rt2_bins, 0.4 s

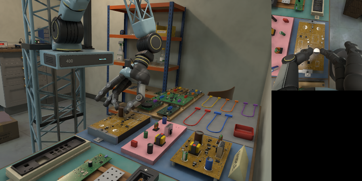R 578 -66 65, 7 -57 -82, -98 -20 5, 19, tips 0 -23 175, 30 98 175, 0 19 177, -30 95 176. Camera 1084 -544 315, -66 71 -26, 72 69 5

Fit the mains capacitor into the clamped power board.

0 128 128 123 128 128 128 250 128 136 123 128 126 128 128 115 120 128 128 129
